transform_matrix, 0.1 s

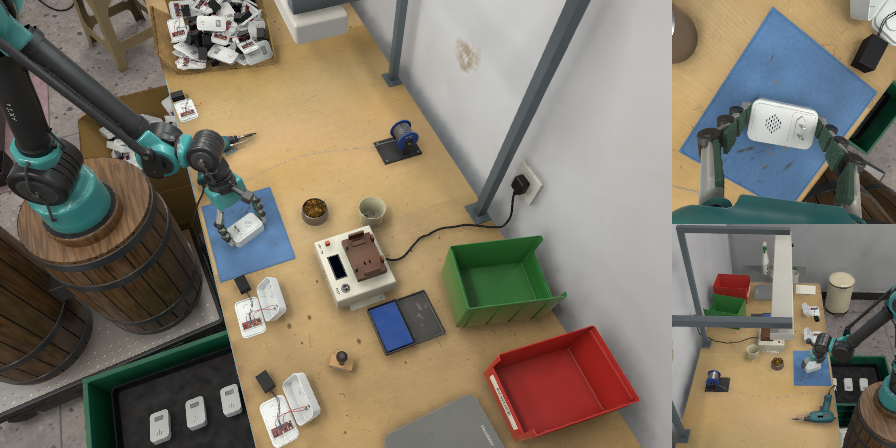R 593 -292 22, 9 -29 -95, -95 -31 0, 88. Camera 551 -955 1028, 22 48 -85, 90 -43 -1
matrix: 0.298 -0.950 0.092 0.593 -0.906 -0.312 -0.285 -0.292 0.300 0.002 -0.954 0.022; gripper: 0.088

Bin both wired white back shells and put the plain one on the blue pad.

matrix: 0.298 -0.950 0.092 0.593 -0.906 -0.312 -0.286 -0.292 0.301 0.002 -0.954 0.021; gripper: 0.116
